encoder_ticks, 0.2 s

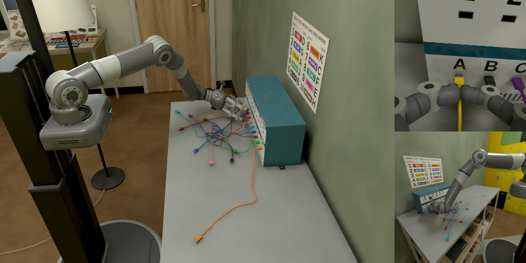R joints -34 78 19 72 71 -71 69, 758 440 72, 94 -4 -35, -2 -100 4, 0, tips 0 -12 158, 30 110 168, 0 9 161, -30 110 168. Torso joints 890. Base. Camera 510 -1015 893, 0 83 -55, 100 -4 -5
1661,2936,2259,2862,2859,1238,2838,0,0,-12,158,30,110,168,0,9,161,-30,110,168,890,0,0,2048

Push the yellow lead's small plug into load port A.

1661,2940,2257,2856,2857,1236,2839,0,0,-9,157,30,109,169,0,3,158,-30,109,169,890,0,0,2048
